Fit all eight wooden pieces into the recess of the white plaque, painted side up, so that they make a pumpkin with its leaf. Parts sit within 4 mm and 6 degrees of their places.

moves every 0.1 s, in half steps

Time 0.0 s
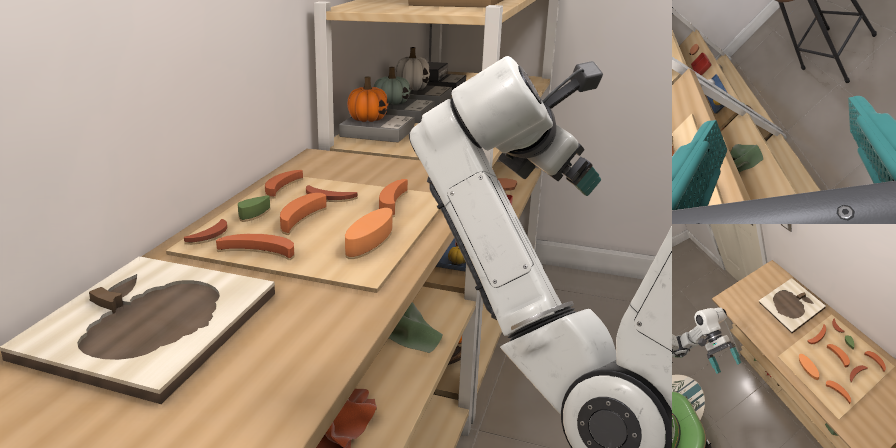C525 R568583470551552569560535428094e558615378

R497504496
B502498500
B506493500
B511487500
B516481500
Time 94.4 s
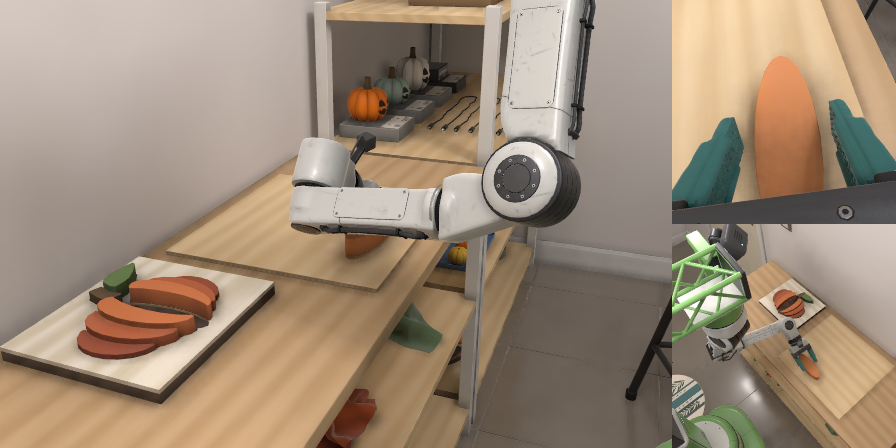C525 R508630539534564569590500455067e552582448

R501502498500500500500
R500500500500500500460
R500500500500500500460
R500500500500500500490
R500500500500500500490
R500500500500500500490
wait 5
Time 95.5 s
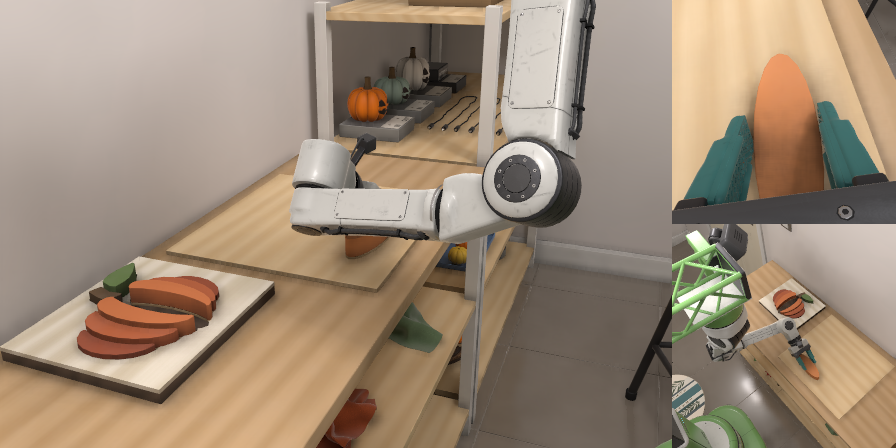C525 R508630538534564569590500455051e552582448

R500472500
R496444498500498500500
R481424484500488500500e508492484
R460422468499476502500e516492481
R432450443497460501500e526490479
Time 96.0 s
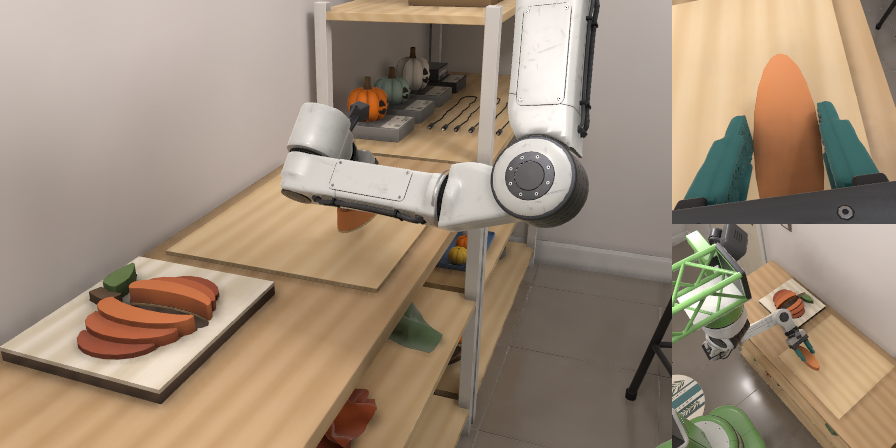C525 R502615533525565572594501467051e554580444

R411482426496448500500e535492483
R399498419496440500500
R396502417496438500500
R395502414496438500500
R395502414496438500500
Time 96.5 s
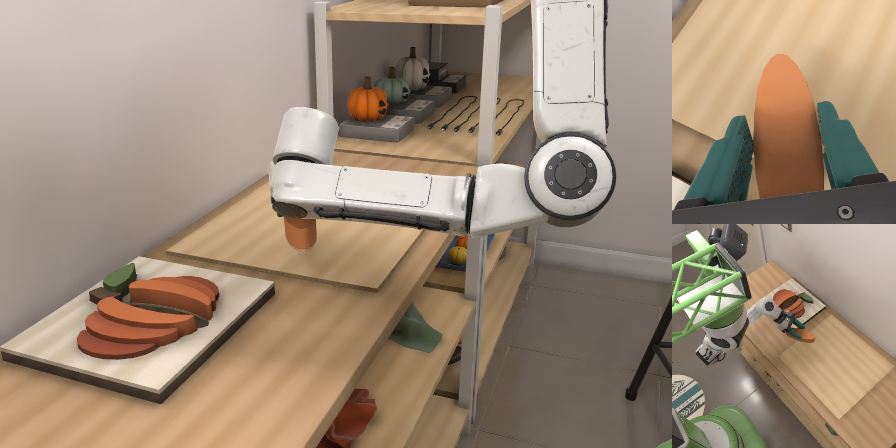C525 R475614511485568571598499522051e561579442

R395502414494438499500
R396502412494438499500
R396500412494438499500
R396500412496438498500
R396502412496438498500
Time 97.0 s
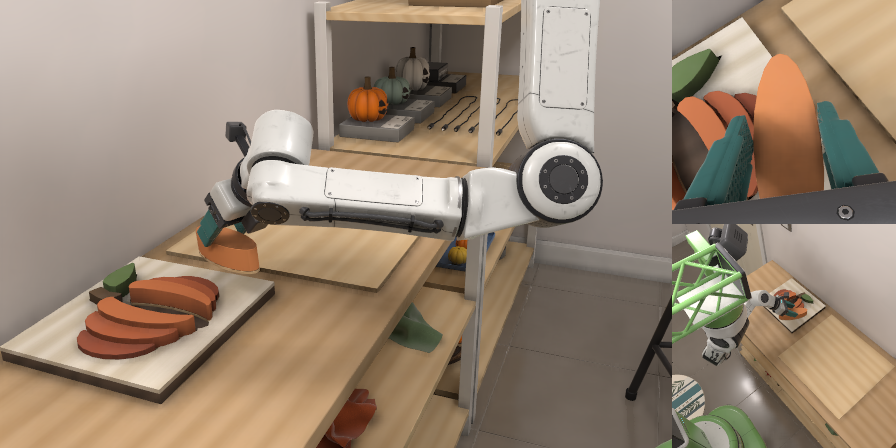C525 R447615488451572550571499571051e558582447

R399502414495440497500
R410502424496446498500e453498506
R425504435496454498500e456494499
R449510453498466499500e469496501
R470518475498480499500
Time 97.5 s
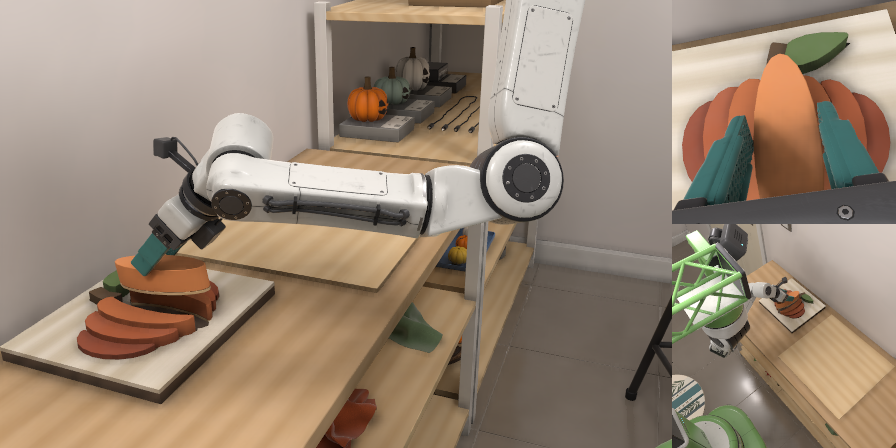C525 R428617471438574525537499593051e547581448

R487514489
hold
R501500503500500500500
R501500503
hold
hold
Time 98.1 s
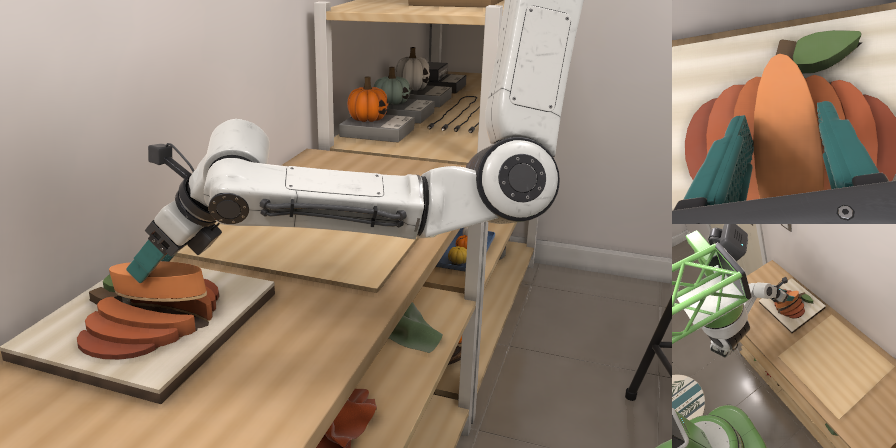C525 R426618470437574524535500594051e546581449

R500502500
R500506500
R500508500
R502510501
R502510501
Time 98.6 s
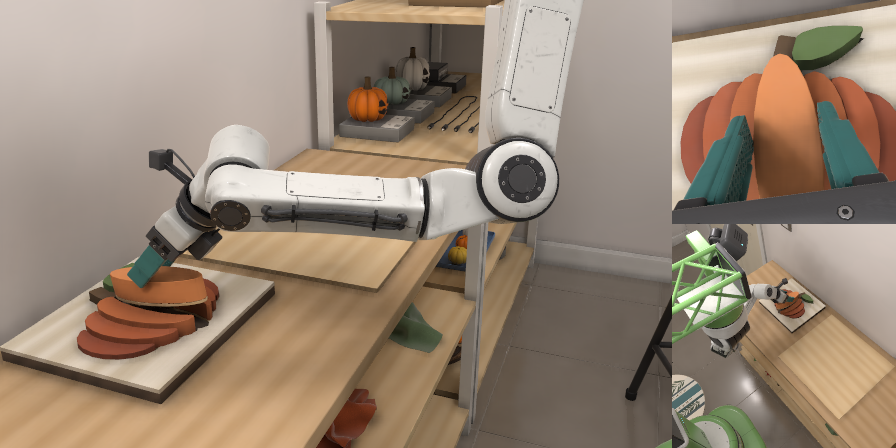C525 R427620470437574524535500594051e546582449

R500510500500498500500
R497510501
R496510503501500503500
R496508503
R497508501502500505500
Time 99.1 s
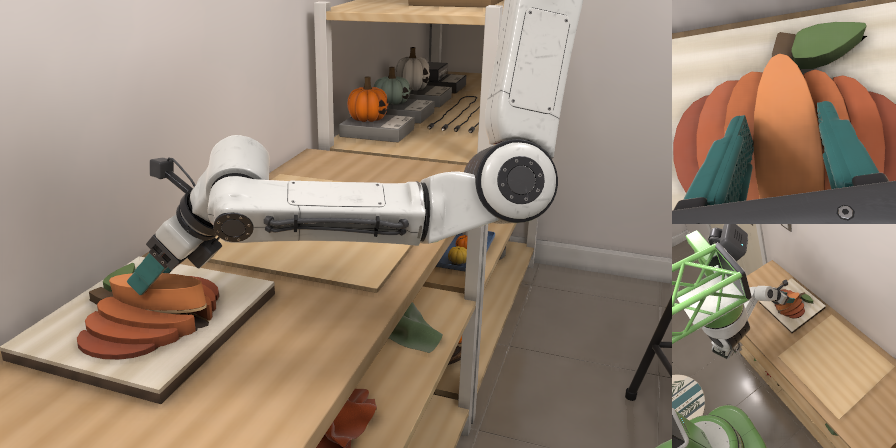C525 R426623471436573524535500594051e546582451

R497508501501500507500
R500508500503500508500
R500508500
R500512500502500505500
R500512500503498508500e510504507
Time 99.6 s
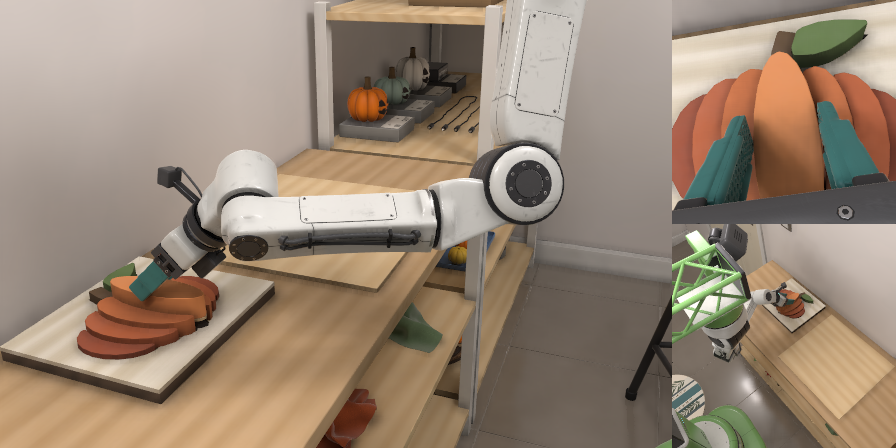C525 R426625470432569526535500594051e549584454

R499512502503498508500e509504509
R497510501501500507500e507506512
R497512501502500505500e506506512
R499512502502500505500
R499510502502500505500
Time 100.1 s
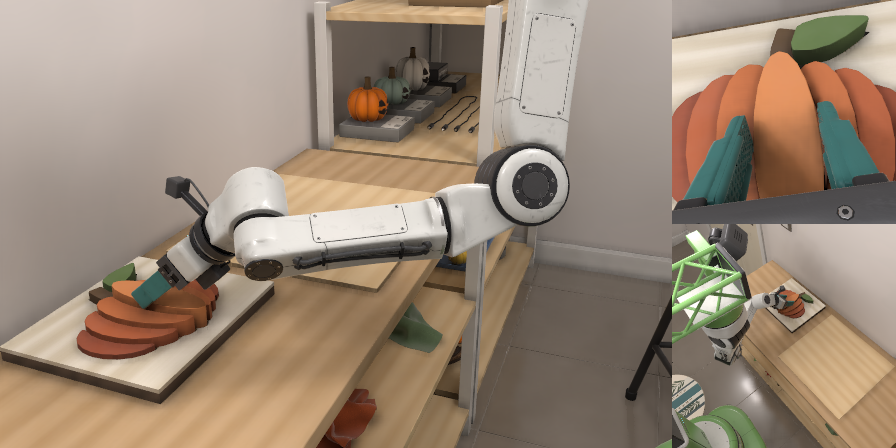C525 R427628470429565527535500594051e551585456

hold
hold
R500502500500500500510
R500502500500500500509
hold
hold
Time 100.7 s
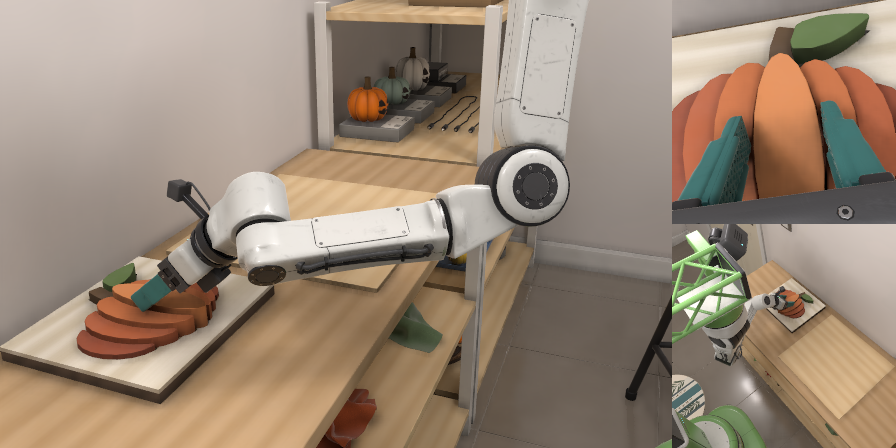C525 R427629470428564527535500594060e552586457

hold
R502484501
R502464501500500500535
R509438500e510498494
R520420501e517498493
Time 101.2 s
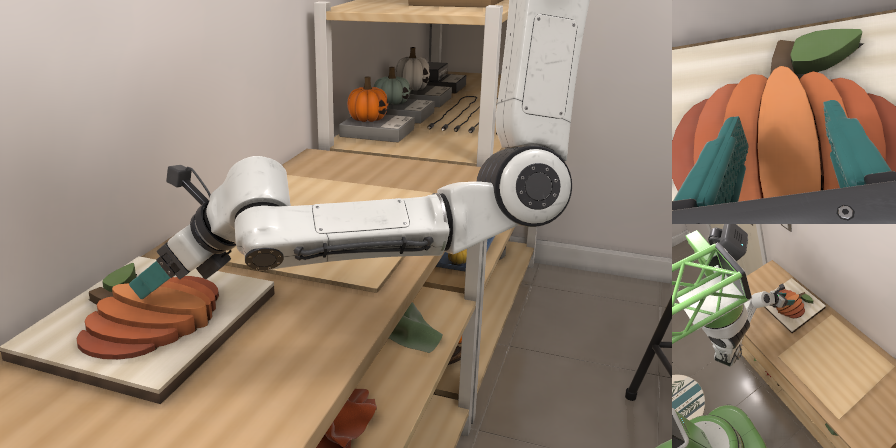C525 R427621470428564527535500594060e553585456

R535414506e527502500
R547420509e535504506
R547434509e533504505
R539450507e524502500
R522472504e514500498
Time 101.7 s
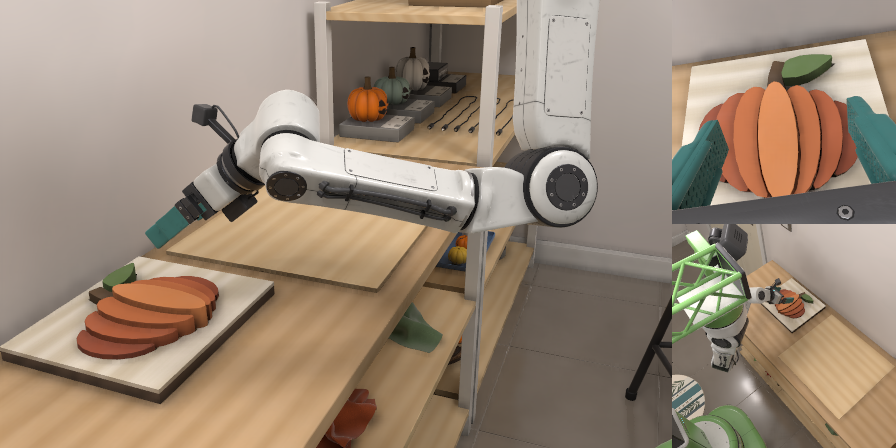C525 R438602472428564526535500594094e561586457

R510490503e505498498
hold
R500500500
hold
R500500500
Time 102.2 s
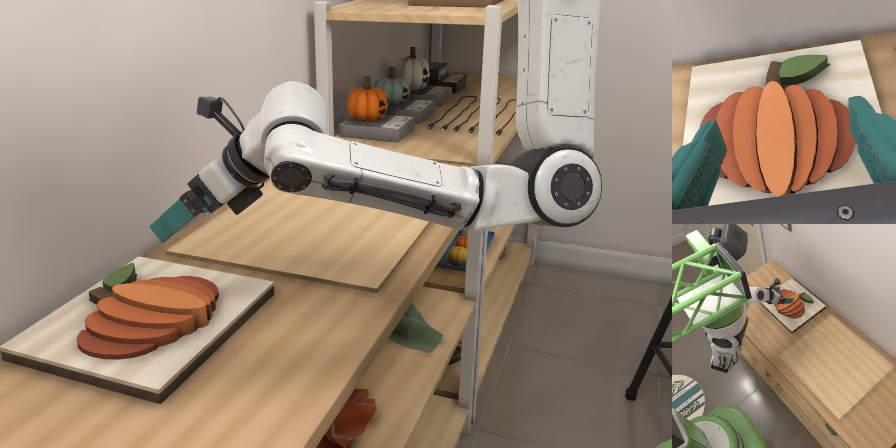C525 R439601472428564527535500594094e561586457

hold
hold
hold
hold
hold
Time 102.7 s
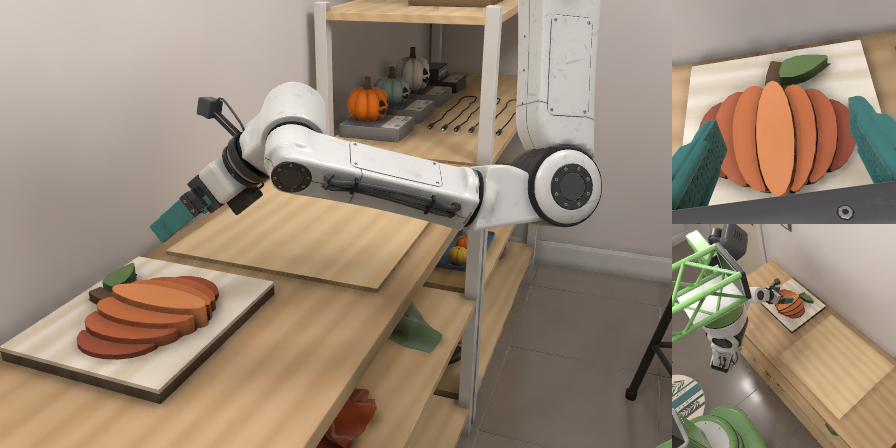C525 R439601472428564527535500594094e561586457

hold
hold
hold
hold
hold
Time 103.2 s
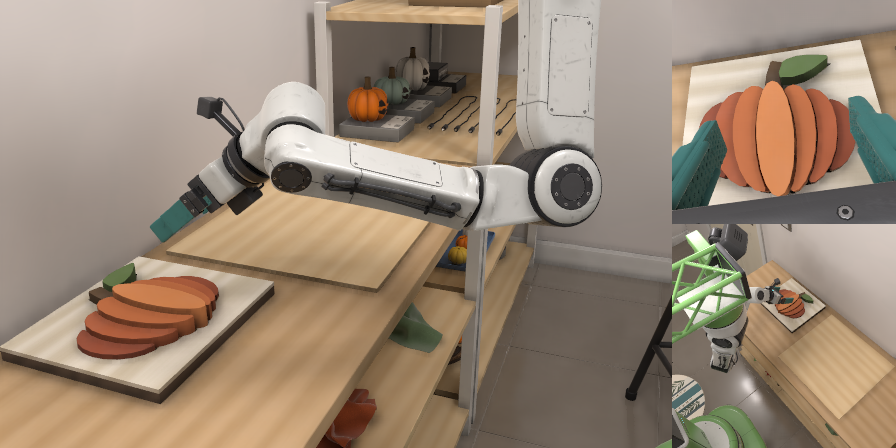C525 R439601472428564527535500594094e561586457

done
